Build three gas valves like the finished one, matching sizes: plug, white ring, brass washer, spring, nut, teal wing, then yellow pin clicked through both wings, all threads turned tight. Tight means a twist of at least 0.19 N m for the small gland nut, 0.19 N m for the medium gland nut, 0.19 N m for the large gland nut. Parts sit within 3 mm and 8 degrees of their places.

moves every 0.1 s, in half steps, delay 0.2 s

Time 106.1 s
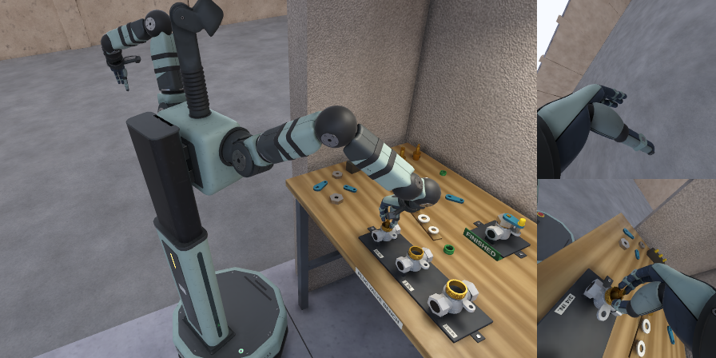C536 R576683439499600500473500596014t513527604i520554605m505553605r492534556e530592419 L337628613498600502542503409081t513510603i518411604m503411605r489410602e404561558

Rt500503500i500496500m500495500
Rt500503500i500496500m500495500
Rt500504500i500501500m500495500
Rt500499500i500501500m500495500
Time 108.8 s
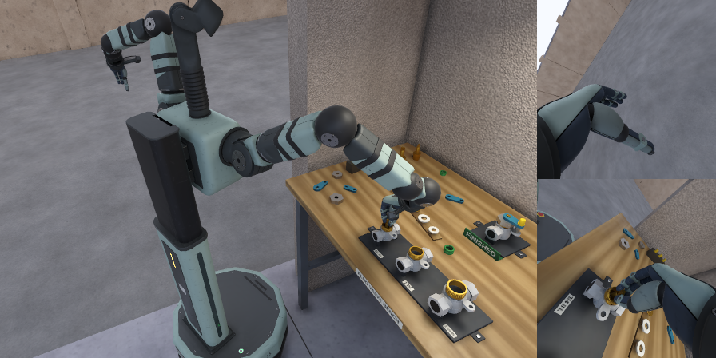C536 R577683439499600500473500596001t513532604i520549606m505543604r491536547e530592420 L337628612498600502542503409081t513510603i518411604m503411605r489410602e404561558

R498498500
hold
R500496502
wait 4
Ri498491496
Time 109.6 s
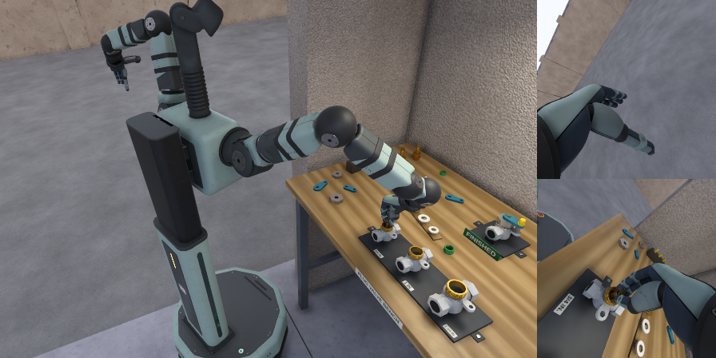C536 R577682439499600500473500596001t513532604i520549606m505543604r491536547e530592420 L337628612498600502542503409081t513510603i518411604m503411605r489410602e404561558

hold
Rm500500501
R500496502
hold
hold
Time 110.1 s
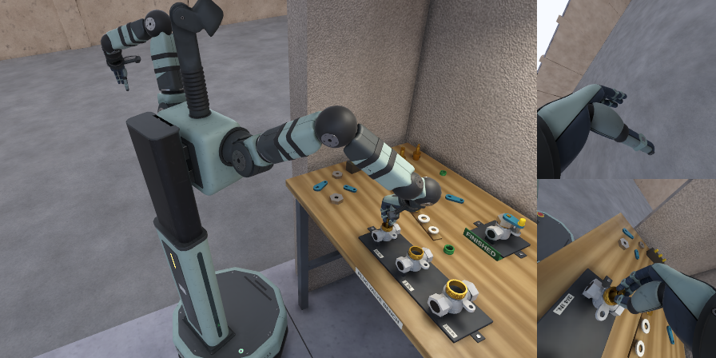C536 R577682439499600500473500596001t513532604i520549605m505543605r491536547e530592420 L337628612498600502542503409081t513510603i518411604m503411605r489410602e404561558

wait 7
R498498500
R498500500
hold
R498500498
R498502498
hold
hold
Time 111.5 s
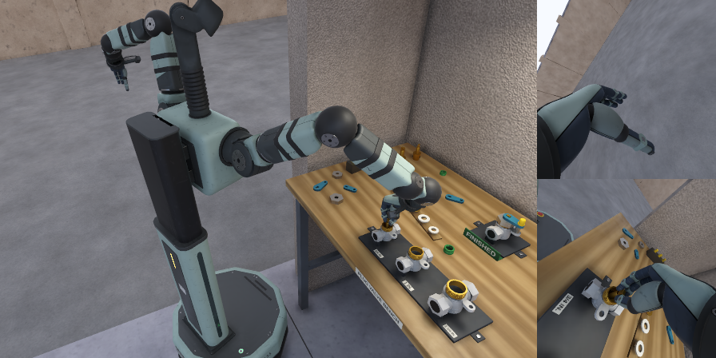C536 R577682439499600500473500596001t512533603i520549605m505543605r491536547e530592420 L337628613498600502542503409081t513510603i518411604m503411605r489410602e404561558

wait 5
R496500499
hold
Rt502511497i498490497
hold
hold
hold
hold
R495502497
hold
R495502497500500500500
